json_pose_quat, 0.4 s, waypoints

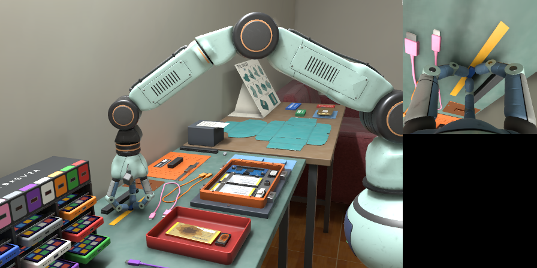R 555 224 5, 1 0 -100, 100 0 1, 18, tips 0 -11 131, 17 9 132, -18 9 132. Base. Camera 43 994 445, 37 -89 -26, -93 -37 -3
{"arm": {"position": [0.555, 0.224, 0.005], "rotation": [0.002, 0.708, 0.706, 0.004], "gripper": 0.018, "thumb": [0.000, -0.011, 0.131], "index": [0.017, 0.009, 0.132], "middle": [-0.018, 0.009, 0.132]}, "base": [0.000, 0.000, 0.000]}

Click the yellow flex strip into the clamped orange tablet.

{"arm": {"gripper": 0.003, "thumb": [0.000, -0.008, 0.130], "index": [0.011, 0.006, 0.129], "middle": [-0.012, 0.007, 0.129]}}
